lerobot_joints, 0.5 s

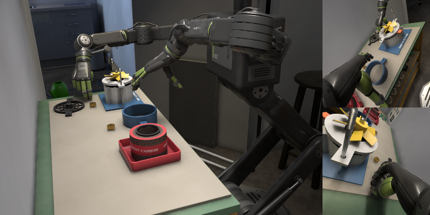R joints 81 40 -79 60 114 -72 -62, 588 -229 24, 0 0 -100, 25 97 0, 20, tips 15 29 124, 23 64 125, 6 64 126, -10 40 66, -22 39 60. L joints 116 47 -104 135 73 -61 67, 376 76 117, -2 -4 -100, -86 50 0, 96, tips 15 29 113, 21 -123 113, 4 -123 115, -12 -123 111, -29 -118 91. Torso joints 334. Base. Camera 672 1103 486, -26 -89 -38, -95 30 -4
{"right_j1.pos": 81.4, "right_j2.pos": 40.4, "right_j3.pos": -79.2, "right_j4.pos": 59.9, "right_j5.pos": 113.7, "right_j6.pos": -71.8, "right_j7.pos": -61.6, "right_grip.pos": 21, "right_thumb_x.pos": 15.4, "right_thumb_y.pos": 29.0, "right_thumb_z.pos": 124.2, "right_index_x.pos": 23.4, "right_index_y.pos": 64.2, "right_index_z.pos": 125.2, "right_middle_x.pos": 6.3, "right_middle_y.pos": 63.6, "right_middle_z.pos": 125.5, "right_ring_x.pos": -9.7, "right_ring_y.pos": 40.3, "right_ring_z.pos": 66.0, "right_little_x.pos": -21.6, "right_little_y.pos": 39.1, "right_little_z.pos": 59.9, "left_j1.pos": 115.5, "left_j2.pos": 46.8, "left_j3.pos": -103.5, "left_j4.pos": 135.1, "left_j5.pos": 73.2, "left_j6.pos": -61.0, "left_j7.pos": 66.6, "left_grip.pos": 100, "left_thumb_x.pos": 15.3, "left_thumb_y.pos": 29.1, "left_thumb_z.pos": 112.8, "left_index_x.pos": 21.2, "left_index_y.pos": -122.7, "left_index_z.pos": 112.9, "left_middle_x.pos": 3.8, "left_middle_y.pos": -123.1, "left_middle_z.pos": 114.6, "left_ring_x.pos": -12.2, "left_ring_y.pos": -123.4, "left_ring_z.pos": 111.0, "left_little_x.pos": -28.7, "left_little_y.pos": -118.5, "left_little_z.pos": 91.0, "t1.pos": 334.2, "forward.pos": 0.0, "left.pos": 0.0, "turn_left.pos": 0.0}

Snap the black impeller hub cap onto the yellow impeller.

{"right_j1.pos": 81.6, "right_j2.pos": 40.5, "right_j3.pos": -79.1, "right_j4.pos": 60.0, "right_j5.pos": 113.6, "right_j6.pos": -72.2, "right_j7.pos": -61.2, "right_grip.pos": 1, "right_thumb_x.pos": 15.8, "right_thumb_y.pos": 35.3, "right_thumb_z.pos": 123.4, "right_index_x.pos": 23.4, "right_index_y.pos": 58.5, "right_index_z.pos": 125.3, "right_middle_x.pos": 6.4, "right_middle_y.pos": 57.7, "right_middle_z.pos": 124.8, "right_ring_x.pos": -9.7, "right_ring_y.pos": 40.3, "right_ring_z.pos": 66.1, "right_little_x.pos": -21.4, "right_little_y.pos": 39.1, "right_little_z.pos": 60.0, "left_j1.pos": 115.5, "left_j2.pos": 46.8, "left_j3.pos": -103.5, "left_j4.pos": 135.0, "left_j5.pos": 73.2, "left_j6.pos": -61.0, "left_j7.pos": 66.5, "left_grip.pos": 100, "left_thumb_x.pos": 15.3, "left_thumb_y.pos": 29.1, "left_thumb_z.pos": 112.9, "left_index_x.pos": 21.1, "left_index_y.pos": -122.7, "left_index_z.pos": 112.9, "left_middle_x.pos": 3.8, "left_middle_y.pos": -123.3, "left_middle_z.pos": 114.5, "left_ring_x.pos": -12.2, "left_ring_y.pos": -123.6, "left_ring_z.pos": 111.0, "left_little_x.pos": -28.8, "left_little_y.pos": -119.1, "left_little_z.pos": 90.0, "t1.pos": 334.0, "forward.pos": 0.0, "left.pos": 0.0, "turn_left.pos": 0.0}
